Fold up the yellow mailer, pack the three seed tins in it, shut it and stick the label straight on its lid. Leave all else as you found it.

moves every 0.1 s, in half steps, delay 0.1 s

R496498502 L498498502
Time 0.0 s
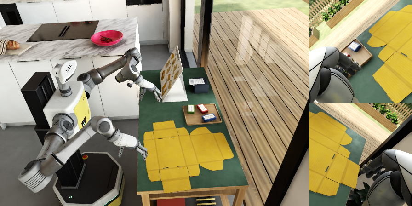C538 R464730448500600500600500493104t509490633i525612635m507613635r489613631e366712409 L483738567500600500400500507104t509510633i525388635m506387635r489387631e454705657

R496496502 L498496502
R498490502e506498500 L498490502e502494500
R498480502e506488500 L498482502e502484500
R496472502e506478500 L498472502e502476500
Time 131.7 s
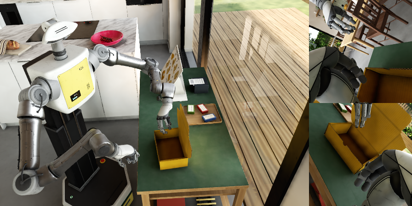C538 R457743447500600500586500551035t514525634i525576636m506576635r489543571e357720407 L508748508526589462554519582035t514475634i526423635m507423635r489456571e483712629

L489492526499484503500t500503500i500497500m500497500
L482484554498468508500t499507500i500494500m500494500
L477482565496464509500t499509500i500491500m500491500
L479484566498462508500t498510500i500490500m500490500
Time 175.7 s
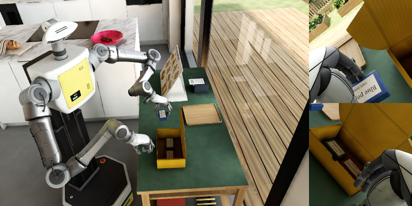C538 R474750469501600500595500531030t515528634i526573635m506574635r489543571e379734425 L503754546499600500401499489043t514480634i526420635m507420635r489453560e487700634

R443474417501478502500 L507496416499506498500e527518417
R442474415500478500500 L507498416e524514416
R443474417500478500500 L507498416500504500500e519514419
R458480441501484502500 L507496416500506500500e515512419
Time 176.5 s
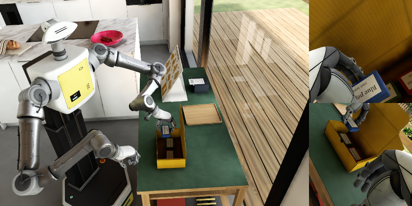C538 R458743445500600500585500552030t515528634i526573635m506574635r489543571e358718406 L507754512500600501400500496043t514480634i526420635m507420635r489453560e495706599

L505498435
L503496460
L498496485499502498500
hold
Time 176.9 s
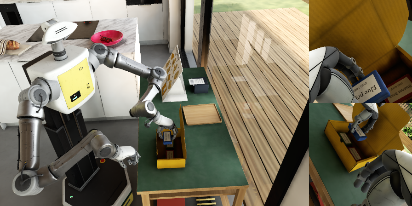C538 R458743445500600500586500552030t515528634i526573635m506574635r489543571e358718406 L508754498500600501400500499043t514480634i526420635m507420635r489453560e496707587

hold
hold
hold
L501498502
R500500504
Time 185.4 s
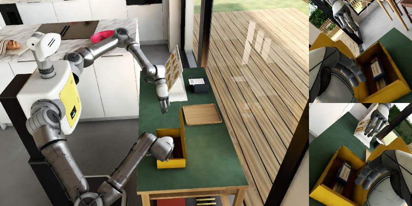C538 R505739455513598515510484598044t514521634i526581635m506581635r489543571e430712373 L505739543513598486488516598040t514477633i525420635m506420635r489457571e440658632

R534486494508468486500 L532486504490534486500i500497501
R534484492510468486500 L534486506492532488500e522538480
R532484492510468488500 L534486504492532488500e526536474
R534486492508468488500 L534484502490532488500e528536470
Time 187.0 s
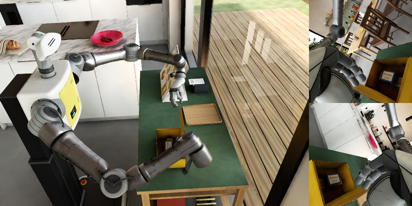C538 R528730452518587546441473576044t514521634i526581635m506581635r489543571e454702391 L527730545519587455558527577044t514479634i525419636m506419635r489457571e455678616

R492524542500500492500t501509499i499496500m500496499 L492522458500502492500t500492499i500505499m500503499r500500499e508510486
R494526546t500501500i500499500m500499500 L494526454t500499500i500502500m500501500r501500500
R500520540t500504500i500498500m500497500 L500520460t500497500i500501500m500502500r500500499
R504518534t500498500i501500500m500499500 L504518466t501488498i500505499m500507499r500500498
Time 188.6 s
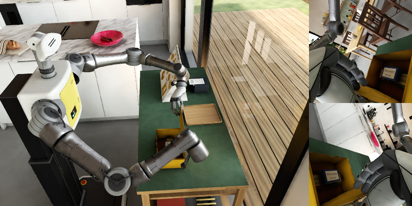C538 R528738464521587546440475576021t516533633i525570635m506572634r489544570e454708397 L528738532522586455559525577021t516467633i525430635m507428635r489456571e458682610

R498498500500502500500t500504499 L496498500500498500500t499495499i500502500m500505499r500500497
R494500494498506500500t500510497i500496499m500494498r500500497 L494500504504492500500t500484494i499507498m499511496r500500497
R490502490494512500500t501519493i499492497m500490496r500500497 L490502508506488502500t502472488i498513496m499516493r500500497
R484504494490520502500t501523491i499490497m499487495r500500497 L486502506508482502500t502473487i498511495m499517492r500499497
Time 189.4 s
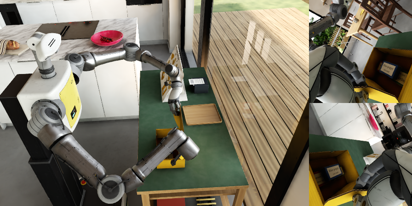C538 R525739464528590533457481588003t518545630i524559631m507569633r489545562e448711390 L524739532528591468541519589001t518455631i524443632m508433634r489455562e454677617

R480502514488534500500t500522490 L480506488512466500500t501474487
R482504520490534498500t500524489i499489496r500501499e480510486 L482506486510466498500t501473487r500499499
R486504522490532498500t501526488i498489496m497481492r500501499 L486506482510466498500t501472487i498512495
R490504522492532496500t501527487m498483493 L488506478510468496500t501472486i498513494m498518492
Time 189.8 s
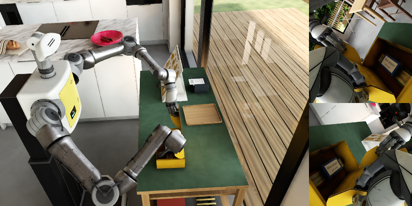C538 R521739467534592517479489597000t518544631i524556632m508563632r489546561e443713386 L521739530535592483519511598000t518455631i524444632m508437633r489454559e452668621

R492504524492532496500t501527487i498488495 L490508474508470496500t501472486i497514494e514462484
R496504522492532494500t501527487i498486494e498512510 L490508474508470496500t501471486i496514493m498516493e508504490
R500504522494530494500t501528486i498485493m497487494e496526520 L494506478506472496500t501471486i496515493m498513494e502546498
R500504514498520496500t501528486m497489495 L498506486502480496500t501471485i498517492e500544500
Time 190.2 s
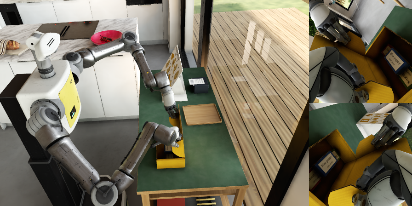C538 R520739470539592503501496600000t518544631i522557633m508559632r489546560e442715387 L520739526539592498497504600000t518456632i522443633m506442632r489454560e454661619

Rt501528486 Lt501471485m500510495e500522498
Rt500528486i500484492 Lt500471485i500518491
Rt500528486 Lt500471485i496517492
Rt500528486 Lt500471485i496517491
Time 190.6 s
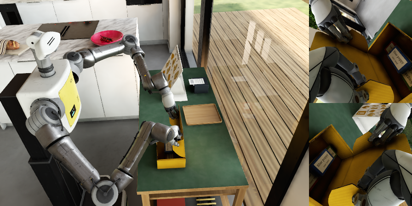C538 R521739472541591501507496600000t518544631i521557633m506558633r489546560e440718389 L520739525541591500491504600000t518456632i525443633m505442633r489454560e454665620

Rt499528486i501483492 Lt500471485i501519490
R500502500t499528486 Lt499472485
Rt499528486i499484492 Lt499471485i496517491m501509495
Rt499529486i495487493m500491495 Lt499471485i498519490
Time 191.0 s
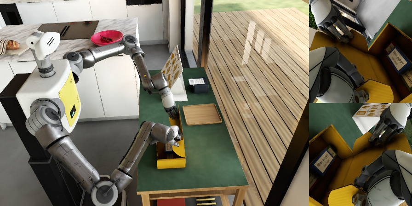C538 R521739472541591501507496600000t518544632i527556633m506558632r489546560e440718389 L520739525541591500491504600000t518456632i522443633m505443633r489454560e453666620

Rt499529486 Lt498472486
Rt498528486i498484492 Lt498472486m499508496
Rt498527486 Lt498471486i496518491
Rt498528486i496485492 Lt498471485
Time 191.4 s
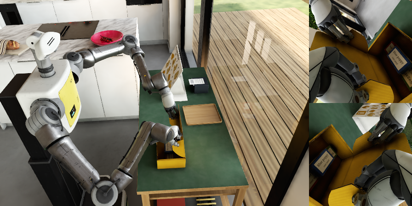C538 R521739472541591501507496600000t518544632i526557633m508558633r489546560e440718389 L520739525541591500491504600000t518456632i525443633m507443633r489454560e453666620

Rt498529486i492489495m498492496 Lt498471485i495517491
Rt499530485 Lt498470485
Rt499529486i494487493 Lt498470485
Rt499529486i496481490m499489495 Lt498471485
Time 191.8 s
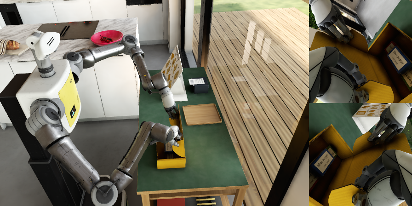C538 R520739472541591501508496600000t518544632i525557633m506558633r489546560e440718389 L520739525541591500491504600000t518456632i526443633m506443633r489454560e453666620

Rt498529486 Lt498471485i496518490m500507496
Rt498529485 Lt497471485
R492508500498500494500t498529486i497480490 L490510498502500494500t497471486i497519490m499507497
R476516500498500480500t498529486 L474518498502502482500t497471486m499507497
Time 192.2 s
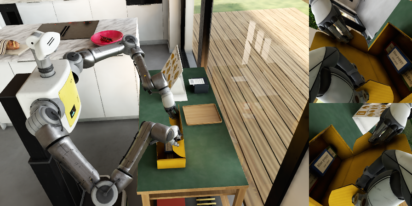C538 R520739472541591501507496600000t518544632i523557633m505558633r489546560e440718389 L520739525541591500491504600000t518456632i522443633m507443633r489454560e453666620

R462524500500500470500t498529486 L460526500500500472500t497472486i498520489
R458530500500500466500t498530485 L458530500500500466500t497471486
R462532500500500466500t497530485m501491496 L462534500500500466500t496471485
R464536500500500468500t497530485 L464538498500500466500t496471485i496519490
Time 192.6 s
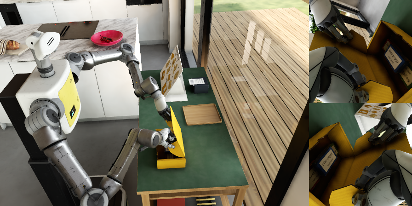C538 R513743472560580500506495600000t518544632i524556633m505557633r489546560e429726386 L513742525560580501493505600000t518456632i525444633m507443633r489454560e446682625

R466540500500500466500t497530485 L466542498498500466500t496471485m500506497
R468544500500500466500t497530485m499492496 L470546500498500468500t496471485
R472546500500500466500t498517493i498489495m499496498 L474548500500498468500t496471486i497520489
R476548502500500468500t500502500i500499500m500499500 L478550500500498468500t496471486m499505498
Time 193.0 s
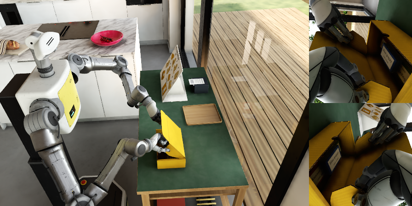C538 R507749472578563501505493600000t518543632i524556633m507557633r489546560e412738387 L506749524578562500495507600000t518456632i523443633m507443633r489454560e431705627

R480542500498500474500t500499500i500501500m500501500 L484544500500498476500t495471486
R490526500498500486500 L492530502500498490500t495471486
Rt500501499i500501500m500501500 Lt496469485i496522488m500507497
Rt500501499i500502500m500502500 Lt495469484
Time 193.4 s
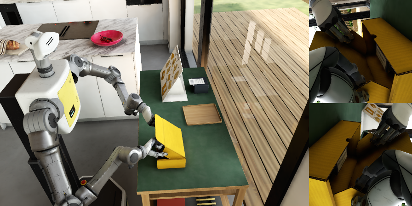C538 R504755472586550501503493600001t517540633i524557633m507558633r489546560e398745391 L503753524588548500496507600000t518457632i524444633m506443633r489454560e417723624

Rt500498499i500505500m500505500 Lt495469485m499506498
Rt499494500i501509501m500509501r500498505 Lt495468484i495520489
Rt499493501i501508502m500508502r500497507 Lt495468484
Rt499494501i501506501m500506501r500498508 Lt495468484
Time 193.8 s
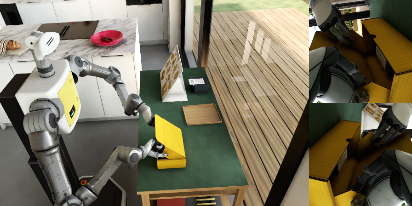C538 R504755472586550501503493600011t516536633i525563634m507564634r489546561e397746391 L503753524588548500496507600000t517457633i525445633m506443633r489454560e417723624

R488494498t499497501m500503501r500499506 Lt495468484
R464486498t500500501i500502500 Lt495468484
R446478494r500500502 Lt495468484
R438476492t500501500 Lt495468484
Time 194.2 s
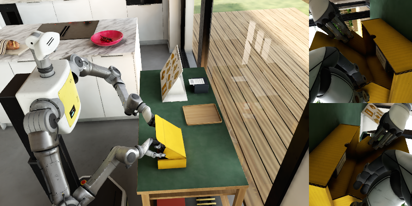C538 R499753471586550501503493600022t515531634i525569635m507570635r489543570e395746390 L503753524588548501496507600000t517457633i525445633m506443634r489454560e417723624

R448478474e452494478 Lt494468484
R470486444e458474452 Lt494468484
R498490428502500506500t501504500i500499501m500497500e490450430 Lt494468485
R528490432502502520500t501505500i500497501m500495500 Lt494468485
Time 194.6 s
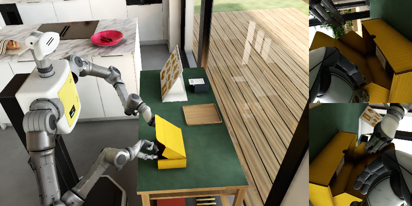C538 R490749463586551501503493600021t515532634i525569635m507570635r489543571e385743384 L503753524588548501496507600000t517457633i525445633m506443634r489454560e417723624

R550484450500502532500i500496500m500495500 Lt494468484
R556480474500502536500t501504500i500494500m500495500 Lt494468484
R558476496502502536500t501507498i500495499m500496499 Lt494468484m500505498
R558474516502502534500t500499500i500499500m500499500 Lt494468484
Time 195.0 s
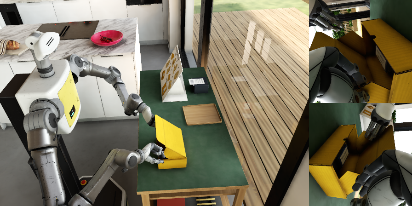C538 R500747454573568500506493600009t516538634i525564636m507563635r489543571e399729371 L503754524588548501496507600000t517457633i525445633m506443634r489454560e417723624

R560474534500500534500t499500500i500498500m500499500 Lt494468484
R560478550500500536500t501512496i499493498m499493497r500500498 Lt494468484
R552486564502502532500t500499501i500499500m500499500r500500501 Lt496482492i497512494m500503499
R539498580502502526500t499497502m500502501r500500501 Lt499498500i500501500m500501500
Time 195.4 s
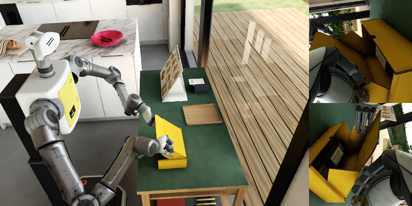C538 R512743462553585500509494599000t518545632i525559634m506558634r489543570e424718374 L503754524588548501495507600000t517457633i525445633m506443634r489454560e417723624

R521514582500500522500t499494502 Lt500501500i500499500m500499500
R506522566500500518500
R496522542502500514500
R492510518
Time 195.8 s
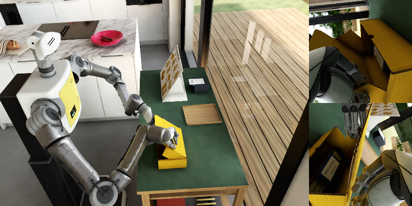C538 R516747477539592500510496599006t517539634i525560635m507562635r489543572e439718387 L504755525587550501495507600001t517460633i525443633m506442634r489454560e417723624

R492504504500500502500e500508510 Lt500502499i500497500m500497500
Ri502506502 Lt499507500i501491501m500490500r499500503
Lt498509501i501490502m500490501r500502505
Ri502507502 Lt499506501i500492501r500502510
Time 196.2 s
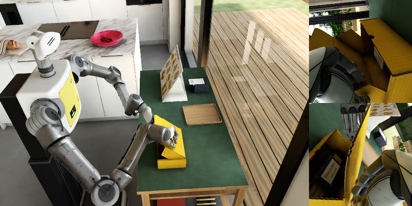C538 R516747479537593500511496599004t517539634i525557634m507562635r489543572e440719390 L504755525587550501495507600012t516465633i526437634m506435634r489454561e417723624

Ri502508502 Li500496501
Ri502508502 Li500497500r500501507
L488494500m501499500r500500508
Ri502508503 L464484502i500499500r500499507
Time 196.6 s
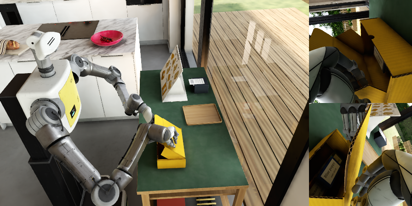C538 R516747479537593500511496599005t517539634i525560634m507562635r489543572e440719390 L504755525587550501495508600021t515469634i526431635m506431635r489457571e417723624

L444476504
Ri502505502 L436474508r500500499
R494504498500500502500 L446478524r500501496e470480532
R490510498500500508500i501501500 L468486556r500500495
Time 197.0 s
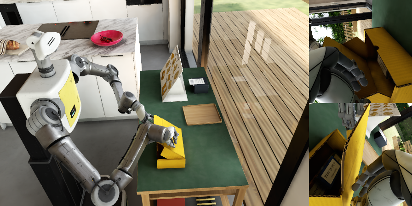C538 R516748479537593500511496599008t517539634i527565637m507562635r489543572e440719390 L492750526586550501495507600022t515469634i526430635m507430635r489456576e412721628

R488518500500500514500 L480488574494496502500t500498500i500502500m500502500r500500497
R484526500500500520500i500499499 L474484570484488504500t501496500i500504500m500504500
R482532498500500522500i500499499 L466478554476482506500i500504500
R484534498500500522500i500499500 L466476540472480506500t500497500i500504500m500504500
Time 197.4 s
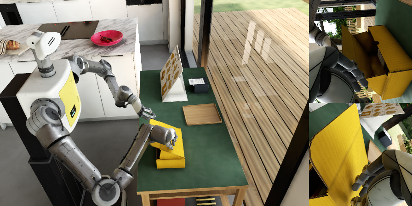C538 R513751479528596500511496599008t517539634i527565636m507562635r489543572e441719390 L488748539585552501491513599018t516467634i526432635m507432635r489456572e399716637

R488534496500500522500i500499500 L474476530472478506500t500497500i500504500m500504500
R492532496498500522500i500499500 L482474518472478504500i500504500m500504500
R502514498498500520500i499498500 L488474508470478504500t500497500i500505500m500504500
R518478504500500522500 L490474500470478506500t500497500i500505500m500504500
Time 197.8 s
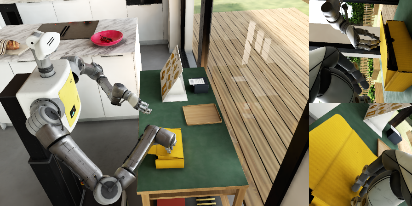C538 R510758479512599500512499599007t517539634i526564636m507562635r489543572e443718392 L482743546582557502476532592009t516463634i526437635m507438635r489456572e383721637

R538452512500500522500 L492474498472478506500t500497500i500505500m500504500
R558448520500500520500 L494474496472480506500t500497500i500505500m500505500
R574464529500500518500t500497500i500503500m500503500 L494474496472480506500t500497500
R582490537500500516500t499494500i500506499m500507500 L494472496472480506500t500497500e484538464
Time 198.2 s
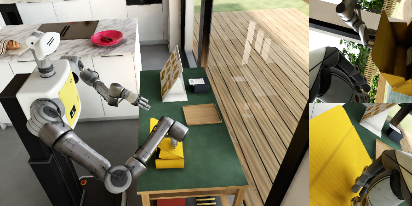C538 R519751482494600500511501599007t517539634i525562636m507562635r489543572e454711400 L480737546578562501459551576000t517459634i526444636m507444635r489456572e375729630

R576520543500502514500t499491500i500509500m500510500 L494478498478482504500t501497500
R564546544498506514500t498490500i500511500m500511500 L496488498488490502500t501496500
R552558540498508514500t498489500i500511500m500510500 Lt500499500i499501500m500501500
R540558534498508510500t499491500i500509500m500509500 Lt501487495i498507497m499507497r500500498
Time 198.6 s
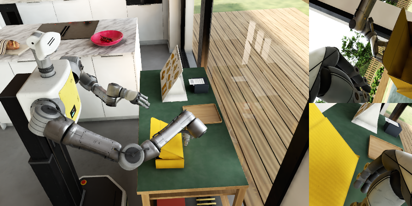C538 R535757491481598500513503599029t515528634i525573636m507574635r489543572e466703422 L480734545576564501450559564000t517456634i526445636m507445635r489456572e371736624

R528552528498508506500t499494500 Lt503473488i496514494m498513493r500500497
R514532516498506502500 Lt504470485i496516493m498514492r500500497
Lt502480491i496511495m500507496r500500497
Lt502492496i497508496m501498501r500500497
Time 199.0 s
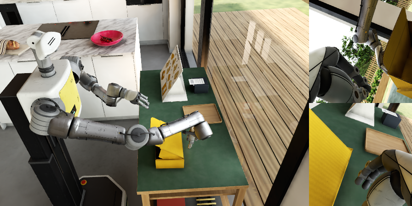C538 R540766497475597501517504598043t514521634i525580636m507581635r489543572e470697444 L480734546577564501450559564000t519450632i527444636m505454631r489456569e371736623

Lt500501500i499504498m501493504r500500497
L498498498t499504500i500503499m501493504r500499497
Lt499504500r500499497
R494498498 Lm500494503r500499498
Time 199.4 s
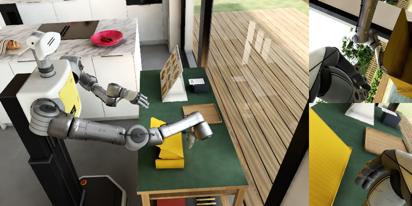C538 R540766496476597500518504598044t514521634i525580636m507581635r489543572e470697444 L480734546577564501450559564000t518452632i526443636m506453631r489456564e371736623

Lr500499500
R494496496500500500500 Lr500500501
R494496498 Lr500500502
hold
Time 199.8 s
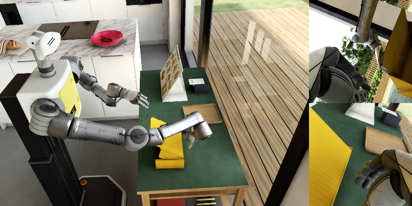C538 R540766496476597500518505598044t514521634i525580636m507581635r489543572e470698443 L479734546577564501450559564000t518453632i526443636m506453631r489455564e371736624

Lm500493503
R488502496500502500500 L496496480494496498500t499503500
R476508492500504500500 L490494448482488498500
R468512488500504500500 L486490424474480496500m500496503
R468512488502504500500 L485488414472478496500e475584354
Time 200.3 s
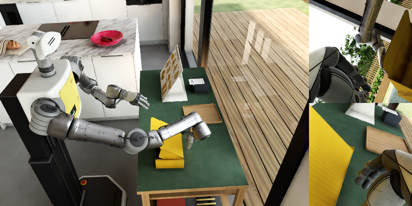C538 R538767496476597500519505598044t514521634i525580636m507581635r489543572e468701439 L479733541577564500448563558000t518455632i526444636m506448633r489455565e370742616

R474508494 L485490416472480496500e469566348
R486502500500500500500 L487490420472480496500t499508502i501499501m500498501r500502506e461550342
L487490422470480496500t499504502m501498501e465534352
L487490420470480494500e483520382
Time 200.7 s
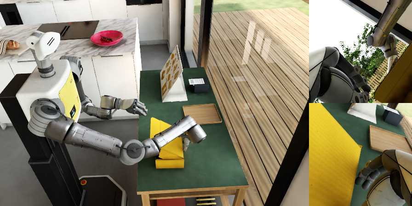C538 R533769495476597500521505598044t514521634i525580636m507581635r489543572e465707432 L476731523579561499443574535000t517458632i526444636m506446635r489456567e363757583

L493496418472480494500t500498500i499501499e509512414
L507506420474482496500t500497500e536508438
L518512430480486498500e556508462
L524516448486492498500t500498500e562506484
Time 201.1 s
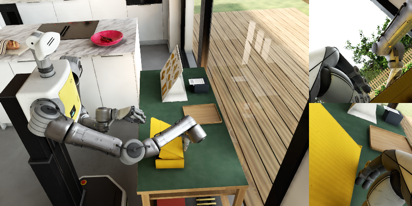C538 R533769495476597500521505598044t514521634i525580636m507581635r489543572e466706432 L476730506581558499442581509000t517460634i526445635m507445636r489457571e363760562

L524516470492496498500t500497500m500501499e556504502
L520516488t500497501i500501500e546502514
R496498500 L518514500t500497501e538500518
L516512502t501492497i499505498m500504498e536498520
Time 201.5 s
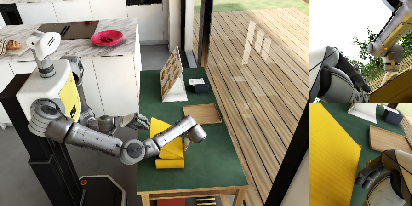C538 R533769495476597500521505598044t514521634i525580636m507581635r489543572e466707432 L481734498582557499443582501000t517457634i526444636m507445635r489457571e374761561

L514514500t502480492i497510496m499509496r500499498e534498520
L512516500t502482492i497510496m499510496r500500497e532498518
L512520500t501488496i498507498m500506498r500500497e528498518
L514524500t500494498i499503499m500501500r500499497e528496520
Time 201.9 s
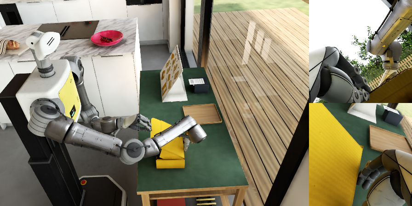C538 R534769494476597500521505598044t514521634i525581636m507581635r489543572e466706432 L483736498582557498443582501000t518454634i526446635m506448634r489456569e380761565

Ri501500500 L512528500t500494498i499504499m500502500r500499499e522496518
Ri502501500 L510530500t500494498e514498514
L508532500
L508532500
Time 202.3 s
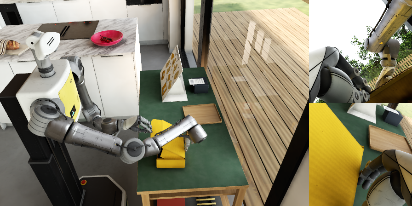C538 R534769494477597500520504598044t514521634i525581636m507581635r489543572e466706433 L484740498582557498443582501000t517456634i526446636m507448634r489456567e382760569

L508530500
Ri502501500 L512530500
L518530500t501492498r500500501
L524532500t501492498
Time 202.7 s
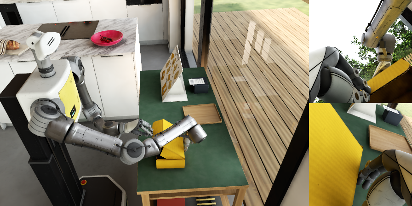C538 R534769494476597500521505598044t514521634i525581635m507581635r489543572e466706432 L485746498582557498443582501000t517457634i526448635m507448635r489456567e383760570

Rt500500499 L526530500t501493498i499501499m500500499
L528524500t501493498m500499500
L512510502t501492498
Rt500499500 L482488502t501490497i499502499m500501499
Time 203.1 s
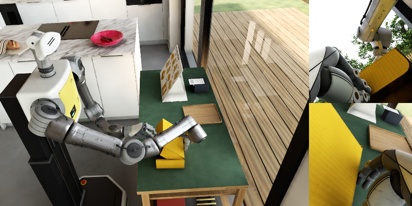C538 R534769494476597500521505598044t514521634i526581635m507581635r489543572e466706432 L491753498582557498443582501000t517457635i525448635m507448634r489456568e386760570

L464470502t501490497
L464460502t501491497
L470450502t501489496m499502499r500500499e490502494
Rt500500501 L476434500t501488496m499503499e496502486
